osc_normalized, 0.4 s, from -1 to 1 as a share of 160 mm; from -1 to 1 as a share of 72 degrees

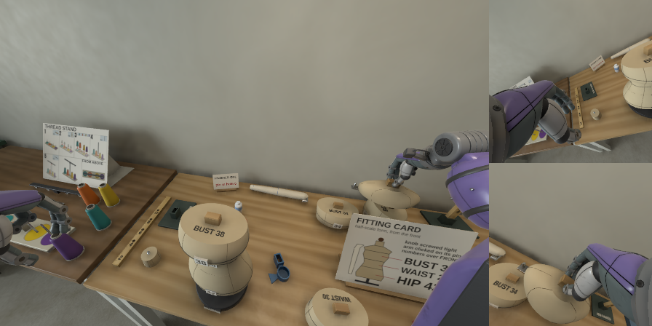R 366 -663 261, 1 -1 -100, 75 -66 1, 12, tips 15 34 124, 23 61 125, 6 60 125, -10 43 56. L 431 220 362, -1 0 -100, -94 34 1, 40, tips 15 -19 124, 23 -74 125, 7 -75 126, -10 -40 66. Base. Camera 145 -33 644, 76 -31 -57, -38 -93 0

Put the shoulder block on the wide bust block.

[0.131, 0.531, 0.165, 0.000, 0.000, 0.003, 1.00, 0.000, 0.000, 0.000, 0.000, 0.000, 0.000, 0.000, 0.000, 0.000, 0.000, 0.000, 0.000, 0.000, 0.000, 0.000, 0.000, 0.000, 0.000, 0.16, 0.000, 0.000, 0.000, 0.000, 0.000, 0.000, 0.000, 0.000, 0.000, 0.000, 0.000, 0.000, 0.000, 0.000, 0.000]
